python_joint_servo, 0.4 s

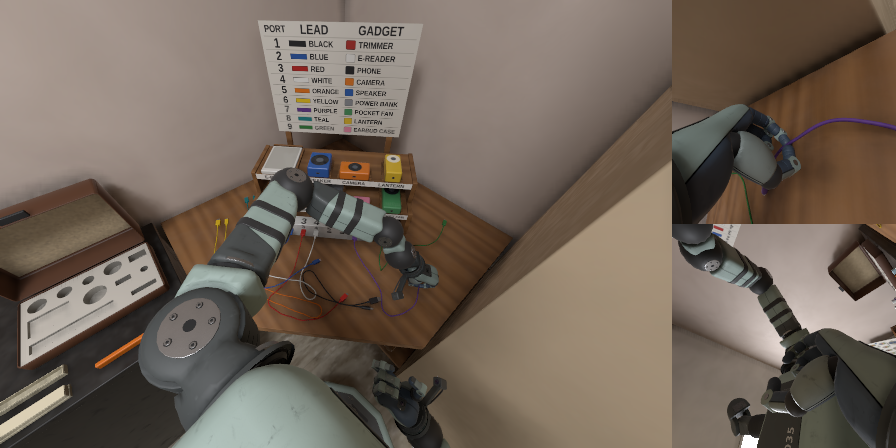R joints -6 29 129 111 22 -64 29, 230 7 1011, 13 1 99, -20 98 1, 14, tips 15 21 91, 14 58 92, 6 36 62, -9 34 55. L joints 87 34 70 102 35 20 -89, 504 65 825, 11 12 -99, -58 82 3, 0, tips 15 -32 90, 17 -42 92, 6 -37 53, -9 -36 47. Torso joints 734. Base. Head 40 49. Camera 113 50 1464, 50 42 -76, 64 -77 0
right.servo_j([-0.098, 0.499, 2.259, 1.943, 0.392, -1.118, 0.508])
right.gripper.move(0.014)
right.move_thumb(0.015, 0.021, 0.091)
right.move_index(0.014, 0.058, 0.092)
right.move_middle(0.006, 0.036, 0.062)
right.move_ring(-0.009, 0.034, 0.055)
left.servo_j([1.526, 0.589, 1.220, 1.784, 0.607, 0.352, -1.547])
left.gripper.move(0.000)
left.move_thumb(0.015, -0.032, 0.090)
left.move_index(0.017, -0.042, 0.092)
left.move_middle(0.006, -0.037, 0.053)
left.move_ring(-0.009, -0.036, 0.047)
torso.move(0.734)
base.move(0.000, 0.000, 0.000)
head.move(0.699, 0.862)

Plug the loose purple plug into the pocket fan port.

right.move_thumb(0.015, 0.020, 0.091)
right.move_index(0.014, 0.057, 0.092)
right.move_middle(0.006, 0.037, 0.062)
right.move_ring(-0.009, 0.034, 0.054)
left.servo_j([1.459, 0.589, 1.193, 1.762, 0.490, 0.342, -1.619])
left.move_thumb(0.016, -0.042, 0.085)
left.move_index(0.018, -0.033, 0.085)
head.move(0.697, 0.862)
